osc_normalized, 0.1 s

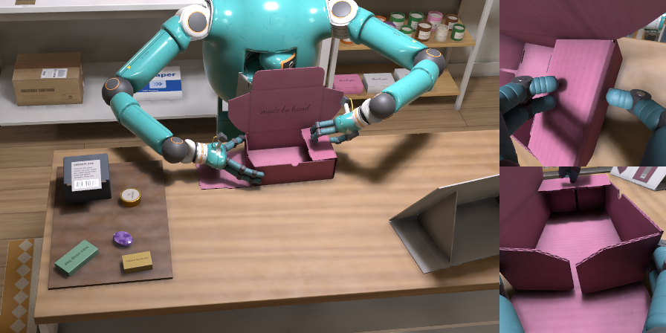R 498 -94 40, -4 97 -25, 100 4 -3, 126, tips 0 -94 133, 12 73 146, -12 75 145. L 455 112 68, -35 -55 -76, -28 83 -48, 49, tips 0 33 130, 12 -31 130, -12 -35 132. Base. Camera 1993 -356 1373, -73 12 -67, 13 99 5

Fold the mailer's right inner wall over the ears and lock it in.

[0.000, 0.000, 0.000, 0.000, 0.000, 0.000, -1.00, 0.000, 0.000, 0.000, 0.000, 0.000, 0.000, 0.000, 0.000, 0.000, -0.012, -0.015, -0.020, 0.076, 0.029, -0.048, 0.49, 0.000, 0.000, 0.000, 0.000, 0.000, 0.000, 0.000, 0.000, 0.000, 0.000, 0.000, 0.000]
